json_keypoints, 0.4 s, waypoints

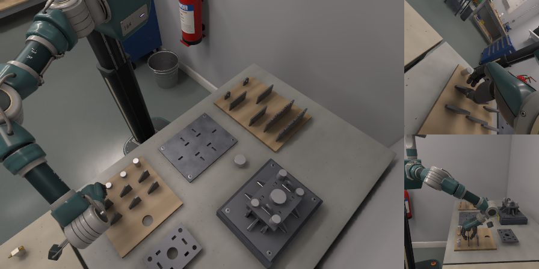R 338 -513 911, -3 21 -98, -97 24 8, 14, tips 15 33 125, 24 62 125, 6 61 125, -10 40 66, -21 39 60. Base. Camera 730 -512 1641, -30 44 -84, 85 53 -2
{"arm": {"points": [341.4, -538.2, 1027.9, 354.5, -517.0, 909.3, 321.5, -508.8, 912.1], "thumb": [15.2, 32.6, 124.6], "index": [23.6, 62.2, 125.3], "middle": [6.2, 61.2, 125.5], "ring": [-9.7, 40.3, 66.3], "little": [-21.3, 38.6, 59.9]}, "base": [0.0, 0.0, 0.000]}

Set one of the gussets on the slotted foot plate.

{"arm": {"points": [341.2, -538.4, 1004.9, 347.7, -515.4, 886.9, 328.3, -510.6, 888.5], "thumb": [15.3, 40.6, 124.7], "index": [23.6, 53.9, 125.4], "middle": [6.3, 51.7, 125.6], "ring": [-9.8, 40.4, 66.4], "little": [-21.1, 38.6, 59.8]}}
